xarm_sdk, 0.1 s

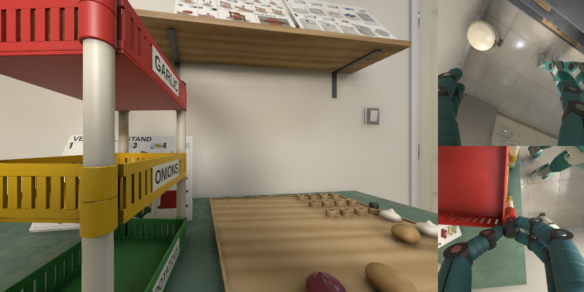R 441 59 1259, -3 -1 -100, -86 50 3, 13, tips 0 -18 145, 12 13 146, -12 12 146. L 234 521 1116, 0 0 -100, 0 -100 0, 126, tips 0 75 145, 12 -74 147, -12 -74 147. Base. Head -36 0. Camera 180 -53 1087, 81 -59 0, -59 -81 0
right.set_servo_cartesian([441.4, 58.9, 1258.9, 178.6, -1.5, -120.3])
right.set_gripper_position(88)
right.move_thumb(0.0, -17.6, 144.8)
right.move_index(11.5, 13.5, 146.3)
right.move_middle(-11.5, 11.6, 146.0)
left.set_servo_cartesian([234.4, 521.4, 1116.0, 180.0, 0.0, -0.1])
left.set_gripper_position(850)
left.move_thumb(0.0, 75.1, 145.4)
left.move_index(11.5, -74.0, 146.6)
left.move_middle(-11.5, -74.0, 146.5)
base.move(0.0, 0.0, 0.0)
head.move(-36.1, 0.0)

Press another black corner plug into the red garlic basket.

right.set_servo_cartesian([440.8, 59.0, 1249.0, 178.9, -1.2, -120.3])
right.set_gripper_position(2)
right.move_thumb(0.0, 0.7, 136.8)
right.move_index(11.5, -2.6, 139.2)
right.move_middle(-11.5, -2.6, 139.9)
left.set_servo_cartesian([234.1, 521.7, 1116.1, 180.0, 0.0, -0.1])
base.move(0.1, 0.1, 0.0)
